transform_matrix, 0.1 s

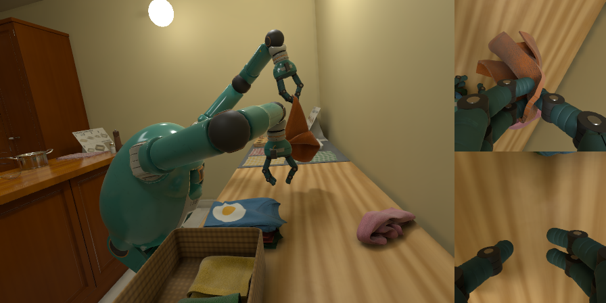R 477 -53 880, 0 9 -100, -100 9 1, 32, tips 0 -25 146, 12 24 146, -12 24 147. L 547 119 1149, 23 -5 -97, 92 33 20, 0, tips 0 9 146, 12 -4 147, -12 -3 147. Base. Camera 512 -887 1156, -24 95 -18, 97 22 -12
right matrix: -0.091 -0.996 0.002 0.477 -0.992 0.091 0.092 -0.053 -0.092 0.006 -0.996 0.880; gripper: 0.032; thumb: 0.000 -0.025 0.146; index: 0.012 0.024 0.146; middle: -0.012 0.024 0.147
left matrix: -0.316 0.920 0.233 0.547 0.941 0.335 -0.045 0.119 -0.120 0.205 -0.971 1.149; gripper: 0.000; thumb: 0.000 0.009 0.146; index: 0.012 -0.004 0.147; middle: -0.012 -0.003 0.147
base: 0.000 0.000 0.000

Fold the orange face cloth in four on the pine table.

right matrix: -0.086 -0.996 0.007 0.478 -0.990 0.087 0.107 -0.053 -0.107 0.002 -0.994 0.882; gripper: 0.031; thumb: 0.000 -0.024 0.146; middle: -0.012 0.023 0.147
left matrix: -0.328 0.915 0.233 0.547 0.937 0.347 -0.042 0.119 -0.120 0.205 -0.971 1.148; thumb: 0.000 -0.010 0.137; index: 0.012 0.010 0.140; middle: -0.012 0.010 0.141
